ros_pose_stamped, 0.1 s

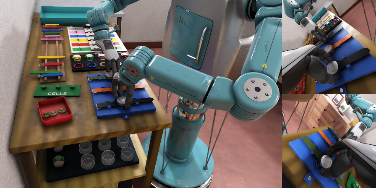R 399 -121 837, 0 0 -100, 1 100 0, 48, tips 15 16 124, 24 78 125, 6 79 125. L 436 56 837, 1 1 -100, 0 100 1, 47, tips 15 -16 124, 24 -78 125, 6 -78 125. Base. Camera 735 593 1297, -47 -67 -57, -86 51 11
right_pose: {position: {x: 0.3989, y: -0.1205, z: 0.8370}, orientation: {x: 0.003, y: 1.000, z: -0.001, w: 0.000}}
right_gripper: {position: 0.0476}
right_thumb: {thumb_x: 0.0151, thumb_y: 0.0159, thumb_z: 0.1243}
right_index: {index_x: 0.0244, index_y: 0.0784, index_z: 0.1253}
right_middle: {middle_x: 0.0065, middle_y: 0.0786, middle_z: 0.1250}
left_pose: {position: {x: 0.4358, y: 0.0565, z: 0.8372}, orientation: {x: 0.000, y: 1.000, z: 0.003, w: 0.003}}
left_gripper: {position: 0.0467}
left_thumb: {thumb_x: 0.0153, thumb_y: -0.0162, thumb_z: 0.1243}
left_index: {index_x: 0.0238, index_y: -0.0783, index_z: 0.1252}
left_middle: {middle_x: 0.0059, middle_y: -0.0777, middle_z: 0.1248}
base: {forward: 0.0000, left: 0.0000, turn_left: 0.000}

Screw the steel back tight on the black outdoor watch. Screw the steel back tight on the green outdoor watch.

right_pose: {position: {x: 0.3993, y: -0.1196, z: 0.8380}, orientation: {x: -0.209, y: 0.978, z: -0.001, w: 0.000}}
right_gripper: {position: 0.0413}
right_thumb: {thumb_x: 0.0151, thumb_y: 0.0209, thumb_z: 0.1243}
right_index: {index_x: 0.0235, index_y: 0.0734, index_z: 0.1253}
right_middle: {middle_x: 0.0065, middle_y: 0.0736, middle_z: 0.1250}
left_pose: {position: {x: 0.4351, y: 0.0554, z: 0.8371}, orientation: {x: -0.208, y: 0.978, z: 0.000, w: 0.000}}
left_gripper: {position: 0.0410}
left_thumb: {thumb_x: 0.0153, thumb_y: -0.0212, thumb_z: 0.1243}
left_index: {index_x: 0.0238, index_y: -0.0733, index_z: 0.1252}
left_middle: {middle_x: 0.0069, middle_y: -0.0737, middle_z: 0.1248}
